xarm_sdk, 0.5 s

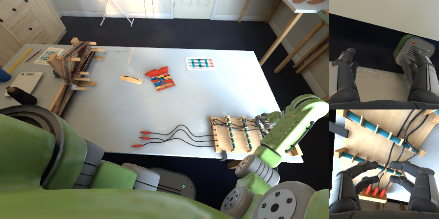R 482 -427 810, 8 1 -100, 80 60 7, 23, tips 18 -19 130, 18 20 130, -18 19 130, -18 -20 130. L 95 498 821, 0 0 -100, 37 -93 0, 126, tips 18 74 147, 18 -74 147, -18 -74 147, -18 74 147. Base. Camera 98 15 1469, 50 12 -86, 23 -97 0
right.set_servo_cartesian([482.0, -426.6, 810.0, 175.7, 2.3, 126.8])
right.set_gripper_position(155)
right.move_thumb(18.4, -19.2, 130.3)
right.move_index(18.4, 19.7, 130.2)
right.move_middle(-18.4, 19.3, 130.5)
right.move_ring(-18.4, -19.6, 130.3)
left.set_servo_cartesian([95.0, 497.6, 821.3, -180.0, 0.1, 21.8])
left.set_gripper_position(850)
left.move_thumb(18.4, 74.0, 146.6)
left.move_index(18.4, -74.1, 146.5)
left.move_middle(-18.4, -74.1, 146.5)
left.move_ring(-18.4, 74.1, 146.5)
base.move(0.0, 0.0, 0.0)

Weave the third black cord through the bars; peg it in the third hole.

right.set_servo_cartesian([454.8, -272.2, 808.0, 179.6, 0.1, 167.2])
right.move_thumb(18.3, -19.2, 130.1)
right.move_index(18.4, 20.2, 130.3)
right.move_middle(-18.4, 19.6, 130.6)
right.move_ring(-18.4, -19.5, 130.6)
left.set_servo_cartesian([94.6, 498.0, 821.0, -180.1, 0.1, 21.8])
base.move(0.0, -0.1, 0.0)
